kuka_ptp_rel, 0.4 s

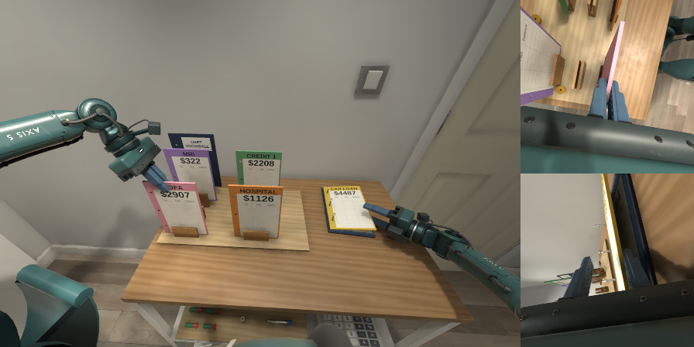R joints 54 30 -73 36 -11 51 -35, 653 -188 831, 52 83 -21, 5 -27 -96, 43. L joints 121 84 -121 101 -63 77 -63, 413 381 1000, 10 -44 -89, -97 -24 0, 4. Torso joints 396. Base. Head 17 37. Camera 113 26 1338, 76 24 -60, 30 -96 0

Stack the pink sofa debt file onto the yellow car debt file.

R: PTP_REL {A1 -1.91, A2 7.79, A3 -0.02, A4 8.54, A5 1.62, A6 0.43, A7 -0.70}
R: GRIP(43.4)
L: PTP_REL {A1 3.69, A2 -2.82, A3 5.64, A4 -1.22, A5 3.58, A6 7.81, A7 6.44}
L: GRIP(0.4)
